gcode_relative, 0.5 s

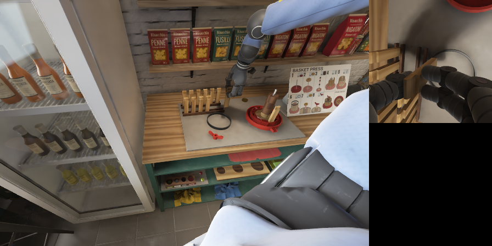R 564 -670 193, 23 -10 -97, -90 36 -25, 7, tips 0 -33 176, 15 -3 168, -15 -3 169. Base. Camera 121 -56 639, 60 -41 -68, -57 -82 0

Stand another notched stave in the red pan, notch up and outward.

G91 G1 X-88.1 Y-33.0 Z28.3 A0.3 B0.1 C5.2 S0.0
